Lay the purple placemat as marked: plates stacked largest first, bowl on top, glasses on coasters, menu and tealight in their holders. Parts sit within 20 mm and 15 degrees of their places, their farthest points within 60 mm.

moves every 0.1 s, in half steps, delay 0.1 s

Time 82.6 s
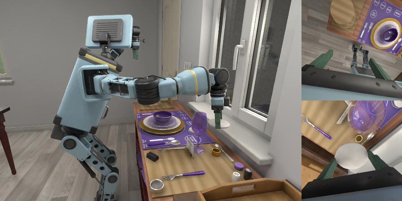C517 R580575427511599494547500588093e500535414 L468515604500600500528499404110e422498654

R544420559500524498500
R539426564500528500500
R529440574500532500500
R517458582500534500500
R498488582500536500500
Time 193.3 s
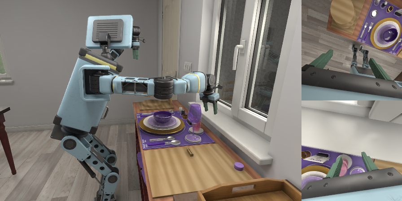C517 R596592490526596511547498412059e515543445 L468515604500600499528499404110e422498653

R518500393501528496500e484492445
R514502392499528496497
R510502392501528496500
R507506393501528494500
R506508391501526494500
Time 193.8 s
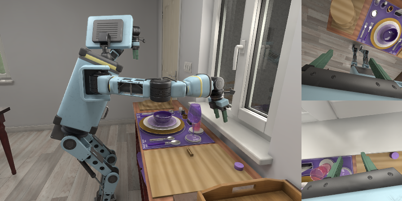C517 R600593460532595505522497402056e510542430 L468515604500600499528499404110e422498653

R502508390501526494500
R497510393501526494500
R493514394501526494497
R493516394503526495500
R493522394504524493500
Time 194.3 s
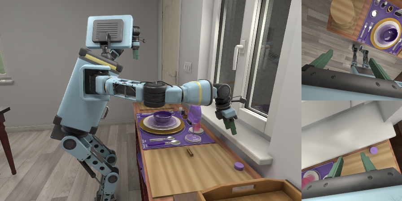C517 R599596430537593498497499400053e503544418 L468515604500600499528499404110e422498653

R490536399502524492500
R491552414501520494500
R494568437501514496500
R498566463501508496500
R500552484500504498500
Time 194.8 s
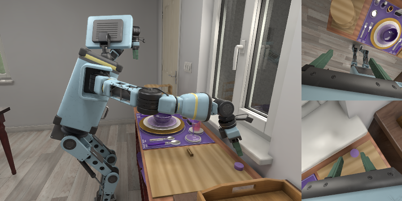C517 R598610410541591494481502402053e498550413 L468515604500600499528499404110e422498653

R499532494
hold
R500502500
hold
hold
R504510499
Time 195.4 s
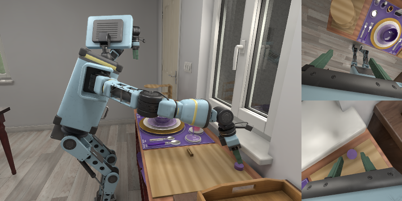C517 R598615409541591493481502402053e499552414 L468515604500600499528499404110e422498653

R508520500
R512528501
R513532499
R511530498500502500500
R509520498
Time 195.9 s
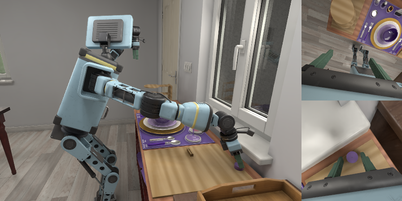C517 R600622409541591493480502402053e503556420 L468515604500600499528499404110e422498653

R504510499
hold
hold
R500500500500500500479
hold
hold
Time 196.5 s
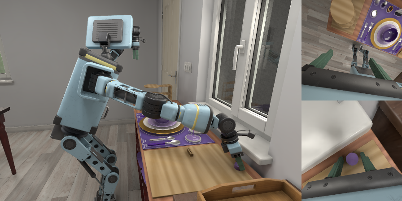C517 R601623409541591493480502402038e503557422 L468515604500600499528499404110e422498653

hold
hold
R500500500500500500495
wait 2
R500482500
R495464503
R480454514500496502500
R464454525500492502500
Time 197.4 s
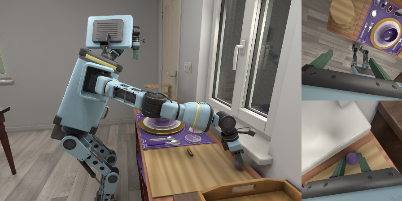C517 R600618410541591493480501402036e501553417 L468515604500600499528499404110e422498653

R445458535499490504500
R430464546501488504500
R420468554501484504500e444470440
R414474557501484504500
R413478560501484506500
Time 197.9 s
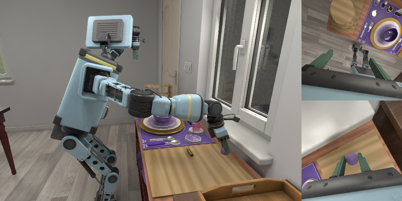C517 R583608421539592497492500400036e486546400 L468515604500600499528499404110e422498653

R414480563501482506500
R415480567501482504500
R417480570499482504500
R420480572499480504500
R423482577501480504500
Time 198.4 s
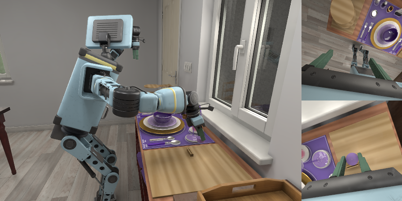C517 R559602438536593502508499400036e476543392 L468515604500600499528499404110e422498654

R425484580501480504500
R430484583501480504500
R435486588501478504500
R441488591501478504500e526498514
R446488595502478502500e536500522
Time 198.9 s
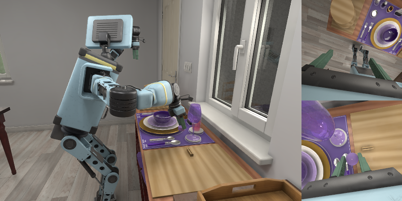C517 R540598461533594509527500404036e478543393 L468515604500600499528499404110e422498653

R452488598502478502500e548504533
R455492601502478502500e556506541
R463492602502478502500
R468494606502478500500
R477496605502478500500
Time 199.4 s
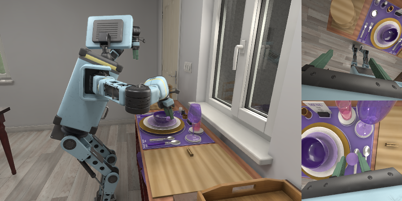C517 R528595488529595516546501411036e493544406 L468515604500600500528499404110e422498653

R484498607502478500500
R490498608502478500500e561504583
R496500608502478498500e555502586
R503500607502480498500e547504590
R509504607502480498500e541508593
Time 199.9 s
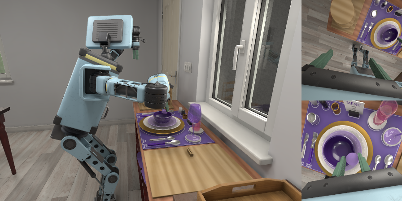C517 R524594517525594523564502423036e509546430 L468515604500600500528499404110e422498653

R515504606503480497500e533506591
R519506607503480497500e527506592
R524504604505480497500
R528506603504482499500
R533506602503482497500
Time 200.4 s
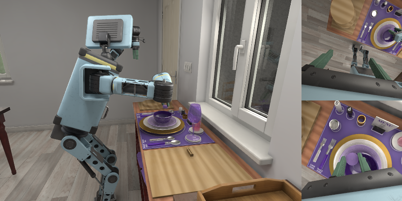C517 R529596546521593529577502436036e516548456 L468515604500600500528499404110e422498653

R537510600503482497500
R539514599503484497500
R540520597505484497500
R539532593505484495500
R535546582503486495500
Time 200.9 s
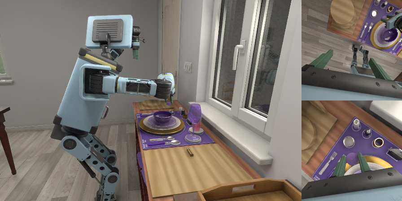C517 R538600574518592534586502450036e514552481 L468515604500600500528499404110e422498653

R527562561503490497500
R520566539502494498500
R513554517
R505534503
R500516498500500498500
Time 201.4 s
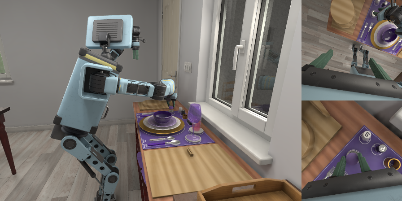C517 R543614586517591537590501456036e509558493 L468515604500600499528499404110e422498653

R500504498
hold
hold
R500508500
R500518500
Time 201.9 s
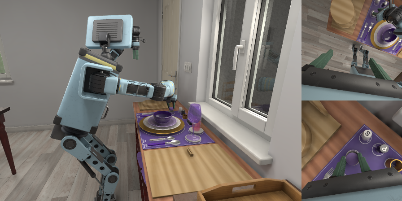C517 R543616586518591537590500456036e509559493 L468515604500600499528499404110e422498654

R500522500
R502520500
R500518500
R500514500
R500508500
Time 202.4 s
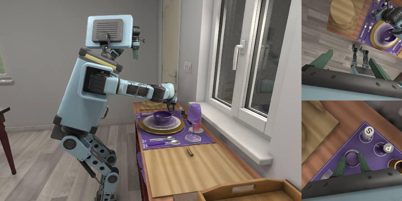C517 R543621586518591537590500456036e508562493 L468515604500600499528499404110e422498654

hold
hold
hold
R500500500500500500510
hold
hold
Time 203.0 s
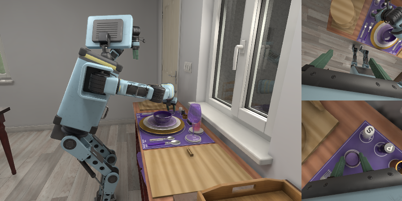C517 R543622586518591537590500456046e508562493 L468515604500600499528499404110e422498654

hold
R500490500
R500474500
R496460499500500500504
R490454498
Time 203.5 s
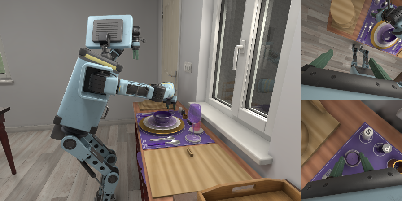C517 R543617586518591537590500456046e509559493 L468515604500600499528499404110e422498654

R474450496500500500521
R452444493
R435440490500500502522
R429440488e513464476
R428444490500500500522
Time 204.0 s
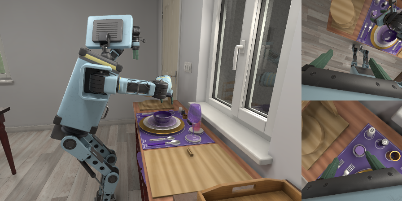C517 R530601584518591537590501456086e513552486 L468515604500600499528499404110e422498654

R430448491
R443456491500500502510
R458468495
R476482497
hold
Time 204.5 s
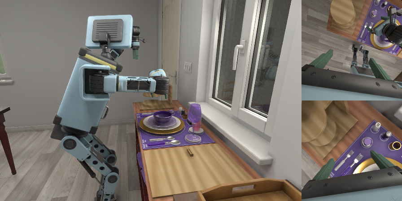C517 R516591582518591537590501456110e514546484 L468515604500600499528499404110e422498654

hold
hold
hold
hold
hold
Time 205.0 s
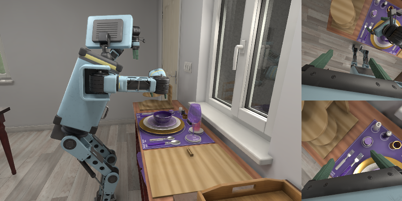C517 R516591582517591537590501456110e514546484 L468515604500600499528499404110e422498654

hold
hold
hold
hold
hold
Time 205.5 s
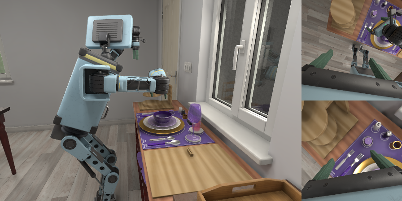C517 R516591582517591537590501456110e514546484 L468515604500600499528499404110e422498654

done
